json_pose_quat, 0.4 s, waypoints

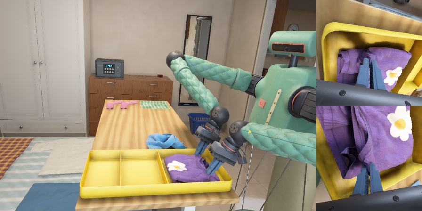R 558 132 55, 43 10 -90, 90 1 44, 5. L 555 279 56, 44 -10 -89, 90 0 44, 5. Base. Camera 915 1011 546, -16 -95 -28, -99 15 7
{"right": {"position": [0.558, 0.132, 0.055], "rotation": [0.123, 0.678, 0.699, 0.192], "gripper": 0.005}, "left": {"position": [0.555, 0.279, 0.056], "rotation": [0.194, 0.696, 0.680, 0.125], "gripper": 0.005}, "base": [0.000, 0.000, 0.000]}

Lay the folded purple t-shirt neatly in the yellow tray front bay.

{"right": {"position": [0.557, 0.132, 0.038], "rotation": [0.124, 0.678, 0.699, 0.194], "gripper": 0.006}, "left": {"position": [0.554, 0.279, 0.038], "rotation": [0.195, 0.696, 0.680, 0.126]}}
